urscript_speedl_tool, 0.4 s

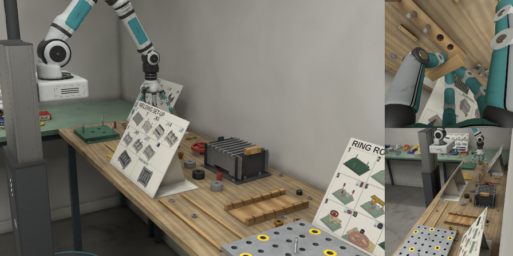R -197 479 2033, -1 100 1, -38 -1 92, 16, tips 0 -18 146, 95 -31 143, 8 13 145, -8 13 145, -90 -29 145. Base. Camera 654, 0 27 96, 100 -1 0

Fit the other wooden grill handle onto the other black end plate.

speedl(in_tool([-0.090, -0.218, -0.010, 0.00, -0.01, -0.03]), a=5)
rq_move(233)
set_thumb([0.000, 0.000, 0.000])
set_index([0.000, 0.000, 0.000])
set_middle([0.003, 0.000, 0.000])
set_ring([-0.003, 0.002, 0.001])
set_little([0.000, 0.000, 0.000])
set_base([0.000, 0.000, 0.000])
